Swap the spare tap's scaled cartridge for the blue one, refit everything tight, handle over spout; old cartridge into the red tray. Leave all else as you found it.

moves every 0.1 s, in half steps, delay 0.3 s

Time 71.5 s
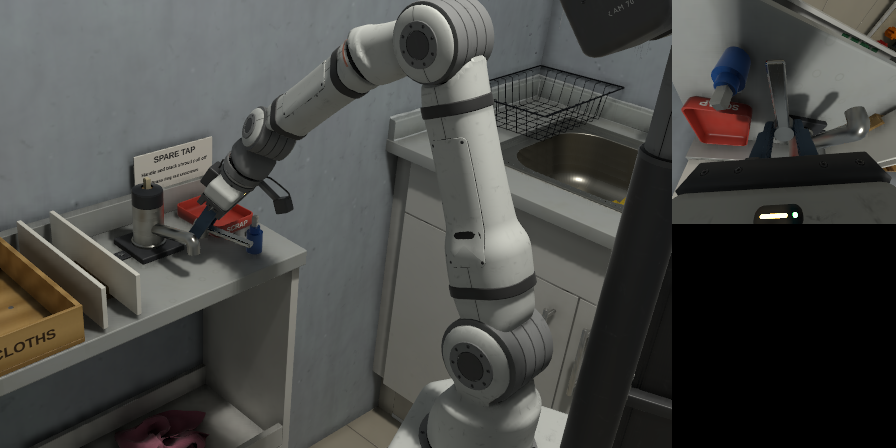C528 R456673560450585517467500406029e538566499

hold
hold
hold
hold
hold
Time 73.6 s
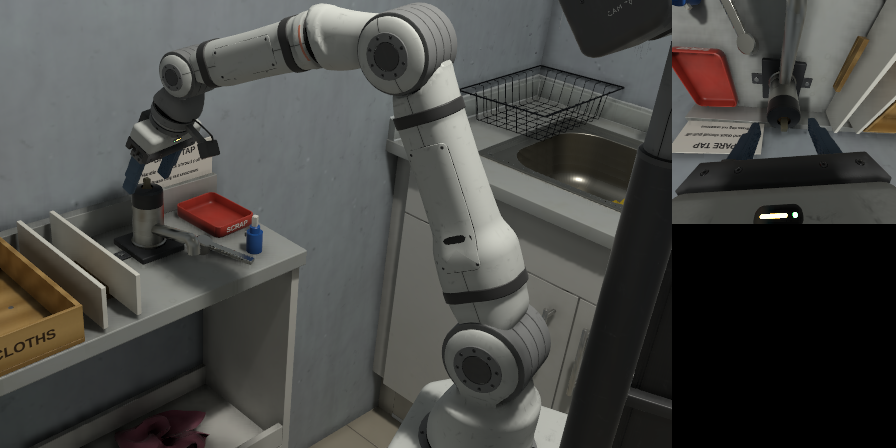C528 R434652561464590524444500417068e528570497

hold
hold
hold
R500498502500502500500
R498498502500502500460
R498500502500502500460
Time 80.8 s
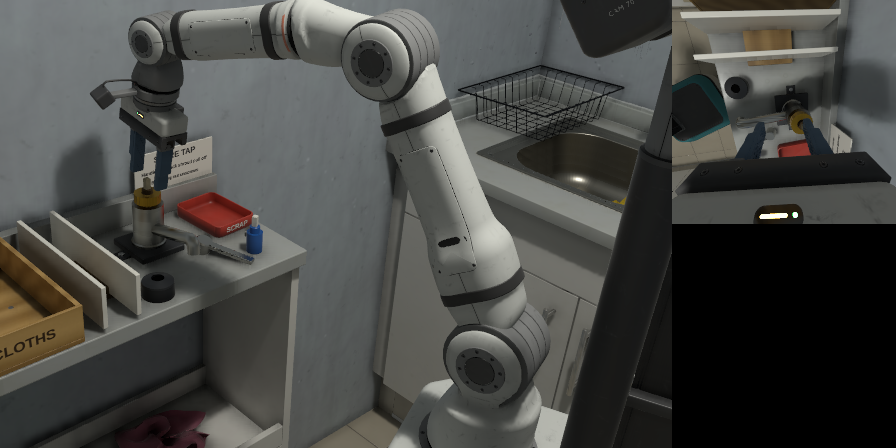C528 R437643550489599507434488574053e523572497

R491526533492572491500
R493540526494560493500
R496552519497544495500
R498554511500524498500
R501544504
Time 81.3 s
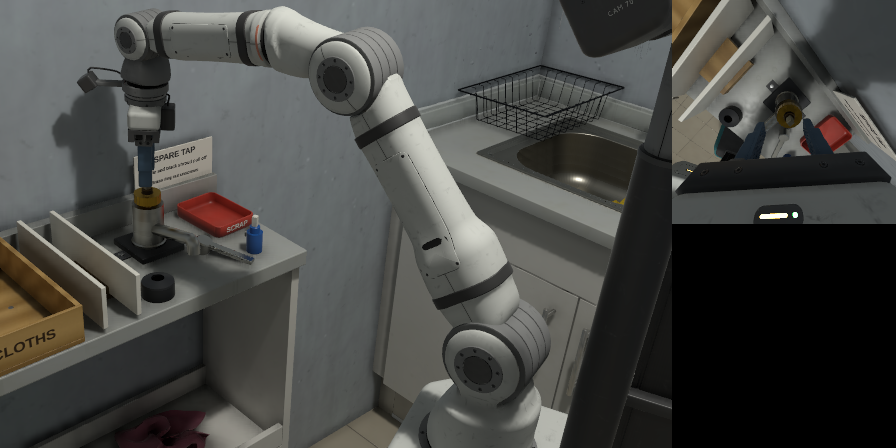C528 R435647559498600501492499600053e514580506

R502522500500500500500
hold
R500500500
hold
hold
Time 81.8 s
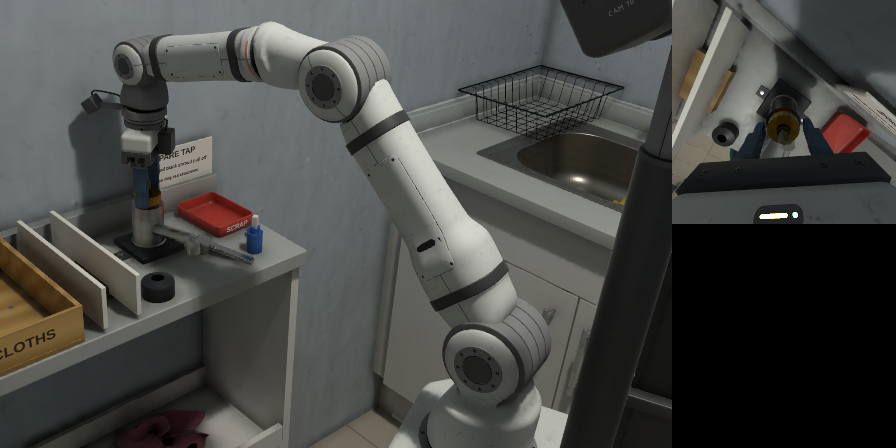C528 R435657561500600500507500600053e510584509

R500500498
R500502498500500500460
R500502498500500500460
R500500500500500500460
R500500500500500500460
R500500500500500500460
R500500500500500500490
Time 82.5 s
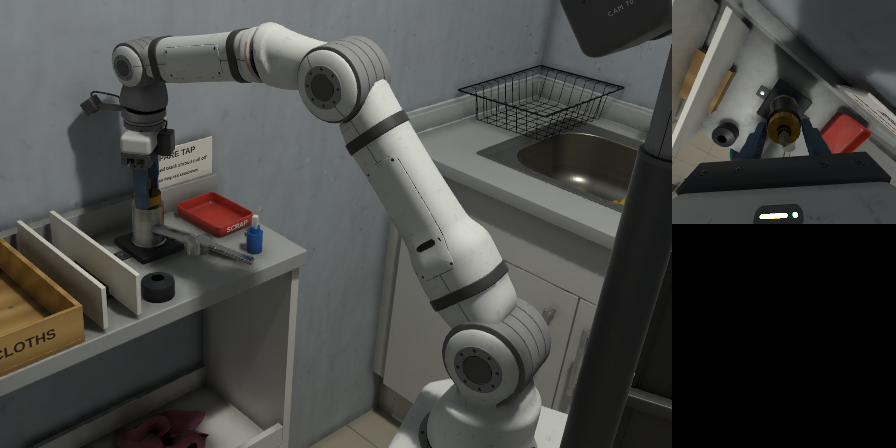C528 R435658560500600500507500600046e510584509

R500500500500492500490
R500498500500454500490
R500498500500414500500
R500498500498392500500
R500498500498388500500
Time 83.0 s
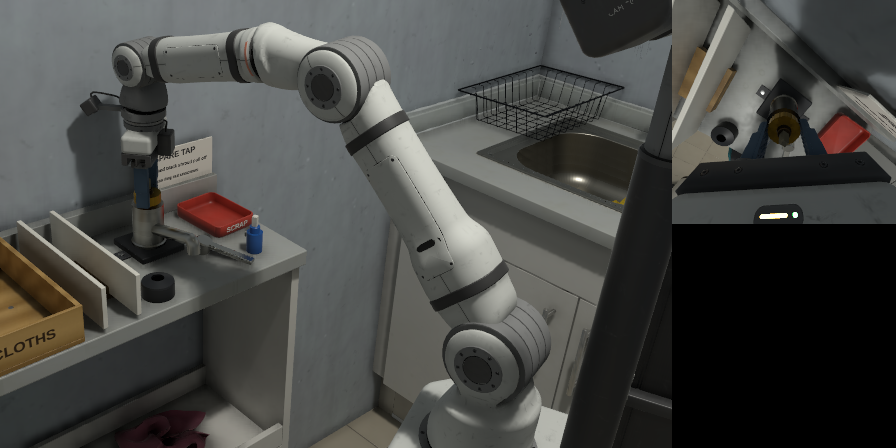C528 R435658560500600500502500600043e510584509

R500498500498386500500
R500498500498386500500
R500498500498386498500
R500498500498386498500
R500498500500386498500
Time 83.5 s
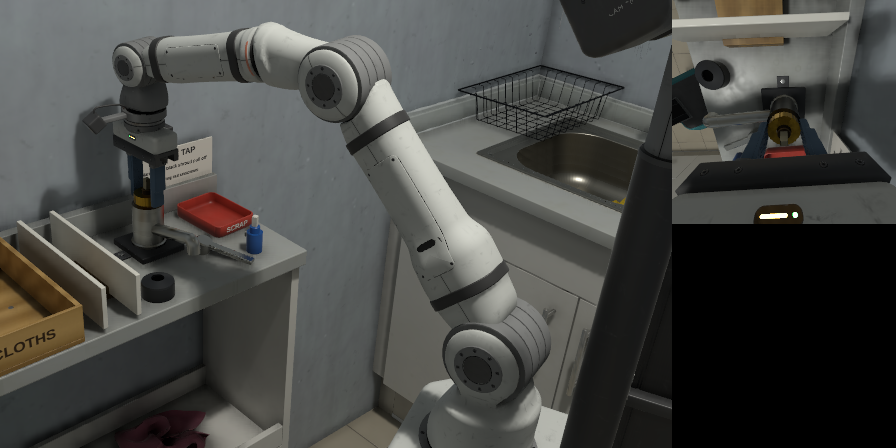C528 R435658560500600500419499559043e510584509

R500498500500388498500
R500498500500388498500
R500498500500386500500
R500498500500386500500
R500498500500386500500
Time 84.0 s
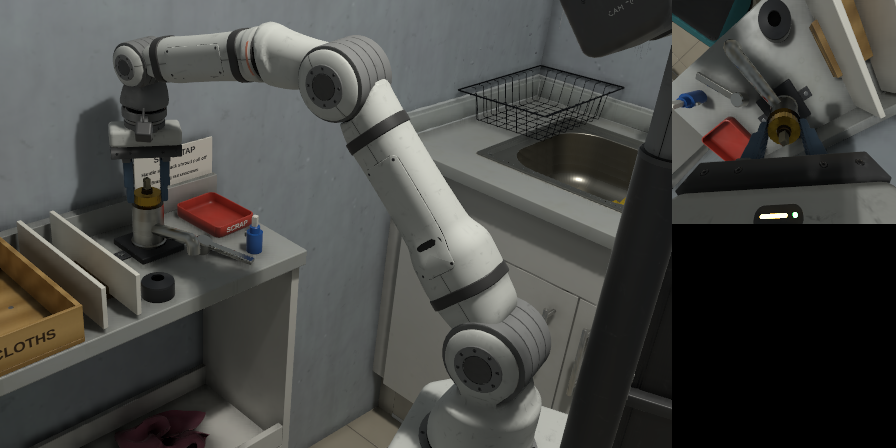C528 R435658560500600500407500463043e511584509

R500498500500386500500
R500498500500386500500
R500498500500388500500
R500498500500388500500
R500498500500386500500
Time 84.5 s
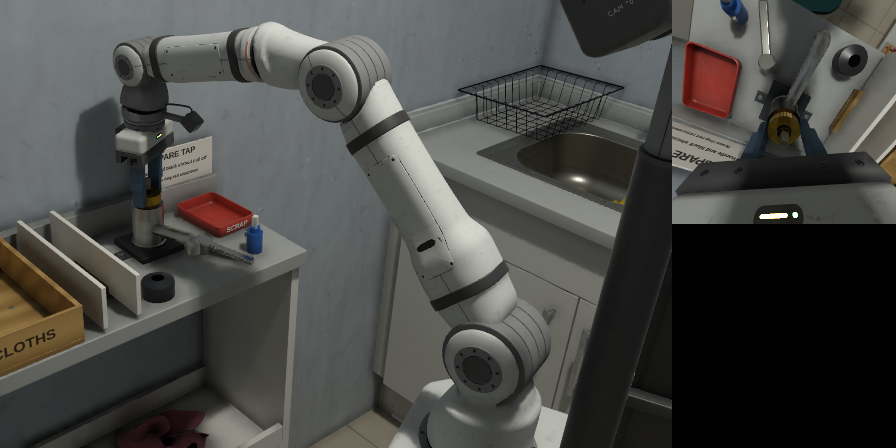C528 R435658560500600500482500402043e511584509

R500498500500386498500
R500498500500386498500
R500498500498386498500
R500498500498386498500
R500498500498394498511
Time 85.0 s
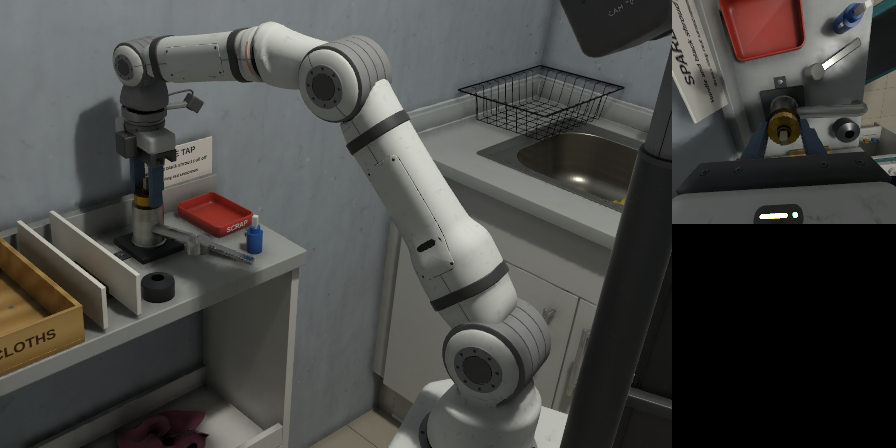C528 R435658560500600501574501432043e511584509

R500498500500432498500
hold
R500500498500496500500
hold
hold
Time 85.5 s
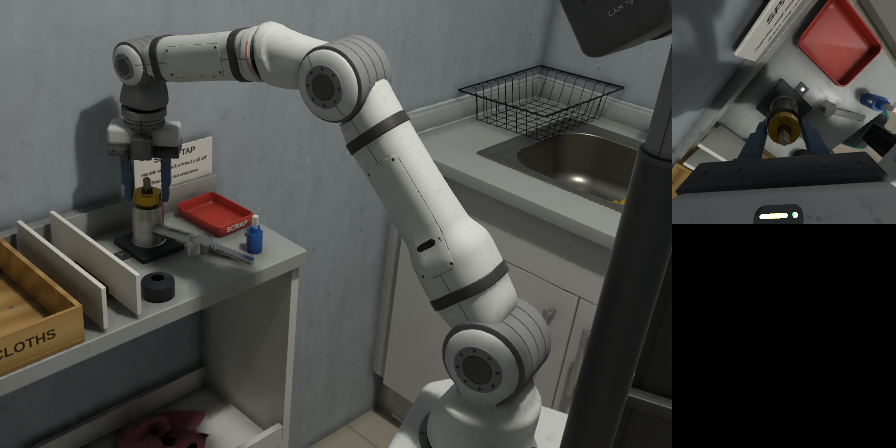C528 R435657560500600500600500507053e511584509

hold
R502500500500544500500
R502500500500590500500
R500500500500612500500
R500498500500614500500
R500500500500614500500
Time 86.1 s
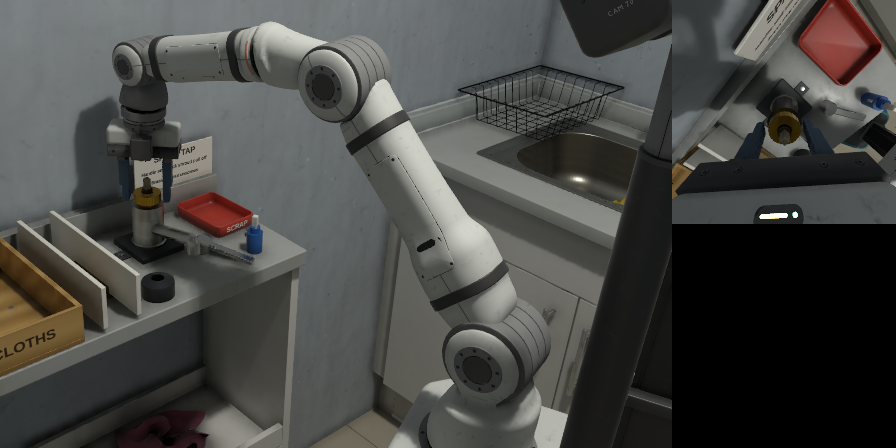C528 R435658560500600500600500497054e511584509

R500498500500612500500
R500500500500612500500
R500500500500614500500
R502500500500614500500
R500498500500614500500
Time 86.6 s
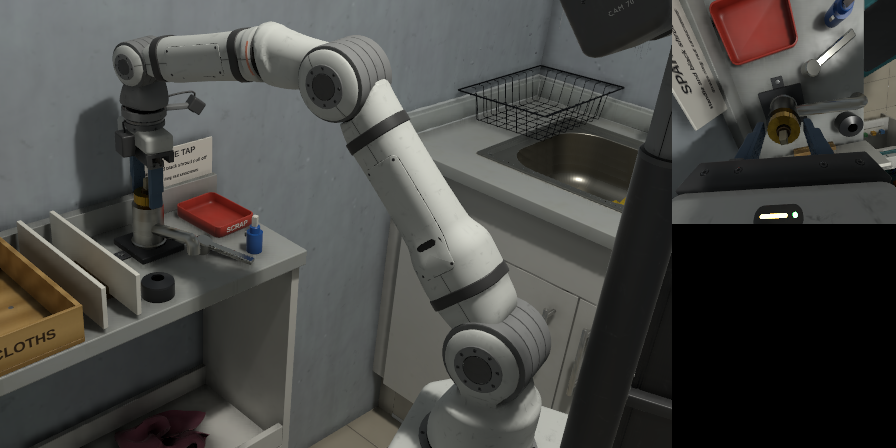C528 R435658560500600500551500414054e510584509

R500500500500612500500
R500500500500612500500
R500500500500614500500
R500498500500614500500
R500500500500614500500
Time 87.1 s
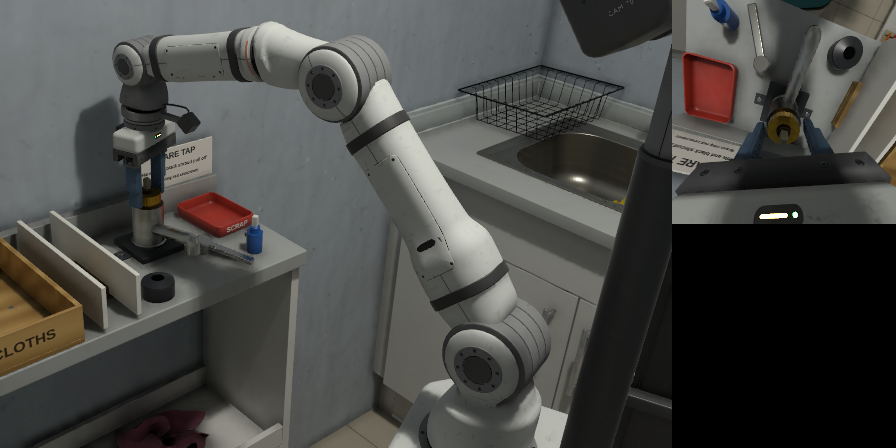C528 R435657560500600500454500411054e510584509

R502500500500612500500
R502500500500612500500
R500498500500614500500
R500498500500614500500
R500500500500614500500
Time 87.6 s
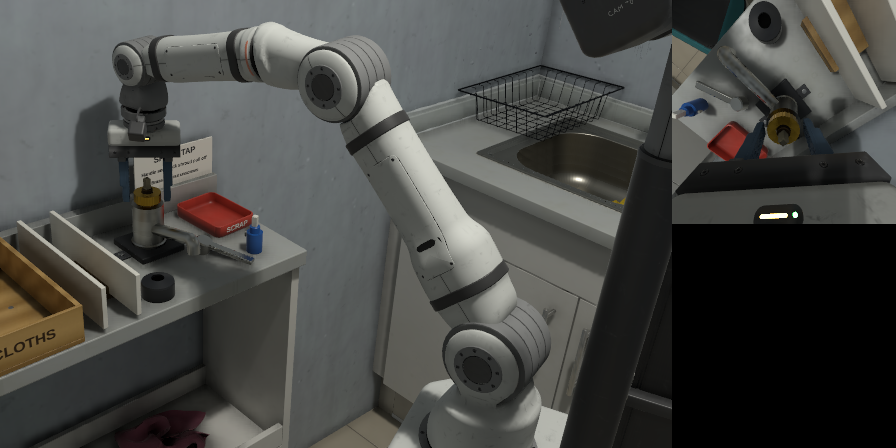C528 R435658560500600500400500492054e510584509

R500500500502612500500
R500500500502612500500
R500500500500614500500
R502500500500606500500
R500500500500568500500
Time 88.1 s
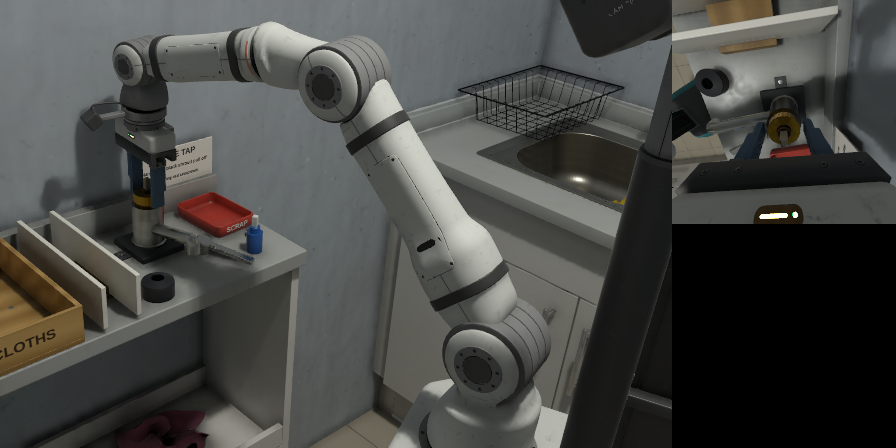C528 R435658560500600500440500580054e510584509

R500498500500528500500
R500498500
R502500500500500500460
R500500500500498500460
R500500500500498500460
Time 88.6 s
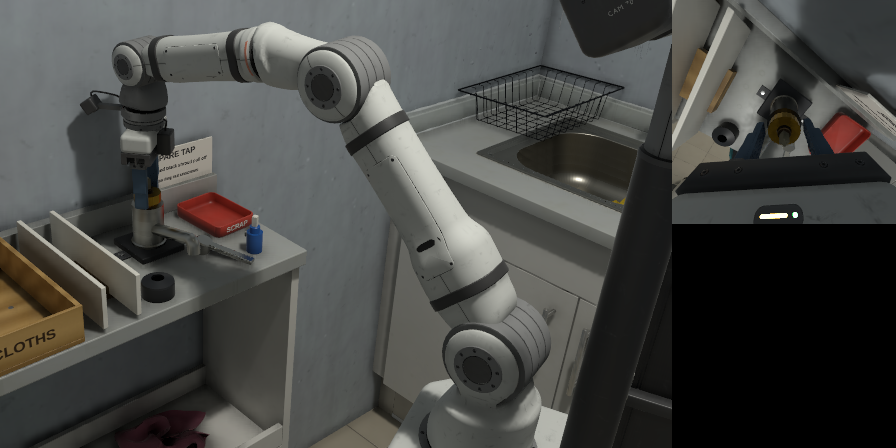C528 R435658560500600500507500600054e510584509

R500500500500500500460
R500500500500492500490
R500500500500454500490
R500498500500414500490
R500498500500392500500
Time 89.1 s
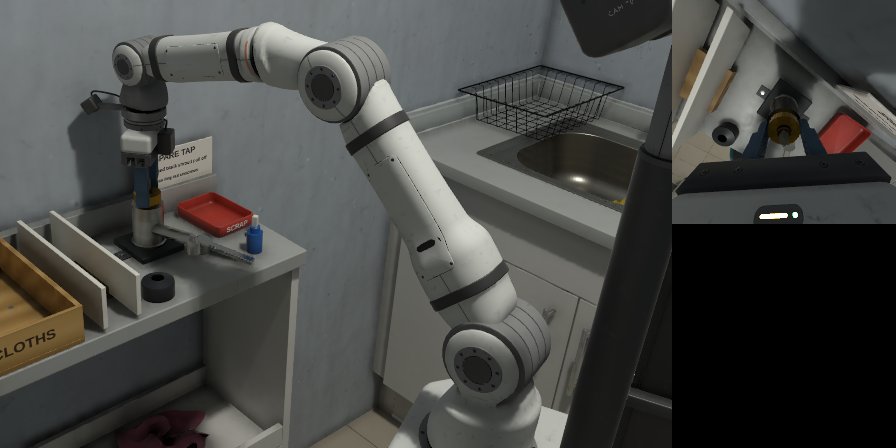C528 R435658560500600500507500600043e510584509

R500498500500388500500
R500498500498386500500
R500498500498386500500
R500498500498386500500
R500498500498388500500
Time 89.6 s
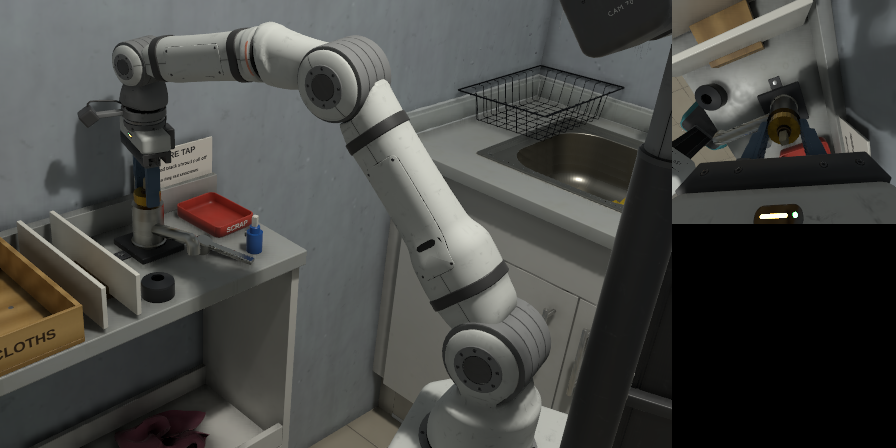C528 R435658560500600500441500581043e510584509

R500498500498388500500
R500498500498386500500
R500498500500386500500
R500498500500386500500
R500498500500386498500
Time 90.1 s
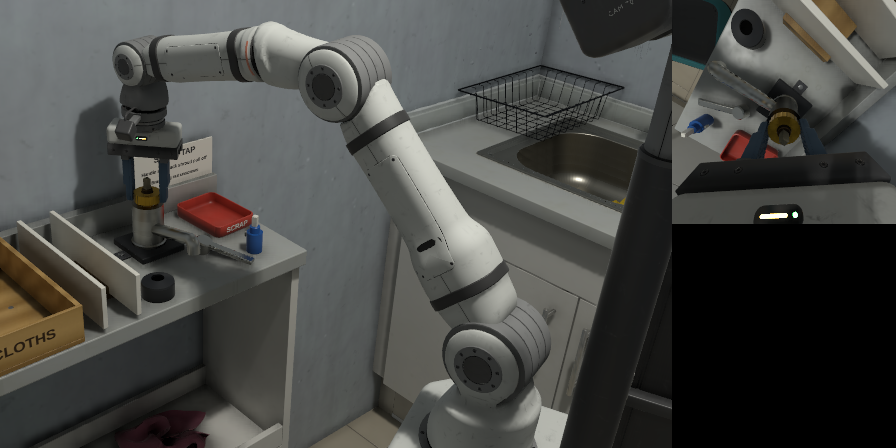C528 R435657560500600500400500493043e511584509

R500498500500386498500
R500498500500388500500
R500498500500388500500
R500498500500386500500
R500498500498386500500
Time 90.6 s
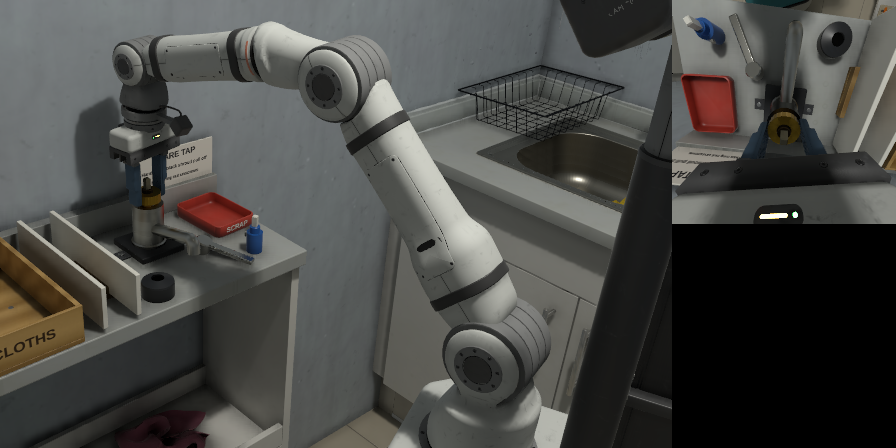C528 R435657560500600500454500411043e510584509

R500498500498386498500
R500498500498386498500
R500498500498386498500
R500498500498388498500
R500498500500388498500
